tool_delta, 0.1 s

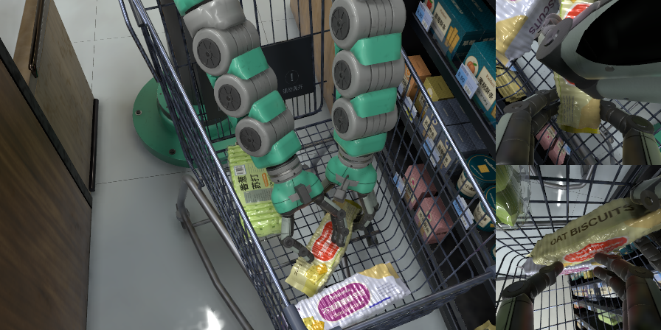R 132 727 335, 44 67 -60, 86 -13 49, 44, tips 0 -31 145, 12 31 147, -12 30 146. L 185 764 417, -2 97 -26, -87 12 48, 39, tips 0 27 144, 12 -29 146, -12 -29 146. Camera 1307, 0 82 58, 100 0 0

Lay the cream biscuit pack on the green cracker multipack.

R506501498504506505499t500500500i500500500m500500500 L481518493502502485482t500495499i500505499m500504499
